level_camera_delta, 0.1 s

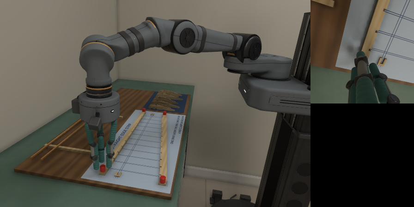R -134 373 539, 0 100 0, 66 0 75, 24. Base. Camera 1224, 1 34 94, 100 -4 0

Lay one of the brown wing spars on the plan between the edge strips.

R490489526501500502514 B500500500
